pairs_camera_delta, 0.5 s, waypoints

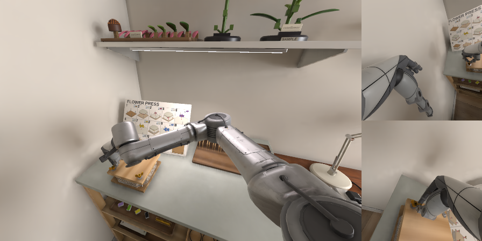R -296 192 576, -5 85 53, -84 -32 44, 0, tips 17 41 132, 18 59 134, 7 49 67, -11 46 60. L -471 65 240, 0 86 50, 45 45 -77, 104, tips 9 10 133, 25 -112 135, 6 -113 135, -11 -113 131. Base. Head -27 30. Camera 558, 0 -86 -51

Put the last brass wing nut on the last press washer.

R: position x=+7 y=-24 z=-13 rotation rx=+0.0 ry=+0.1 rz=+0.0 grip=+12 thumb thumb_x=-2 thumb_y=-11 thumb_z=+2 index index_x=-1 index_y=+11 index_z=+2 middle middle_x=-1 middle_y=-1 middle_z=+9 ring ring_x=+0 ring_y=-3 ring_z=+10 | L: position x=+0 y=+0 z=+0 | base forward=+0 left=+0 turn_left=+0.0
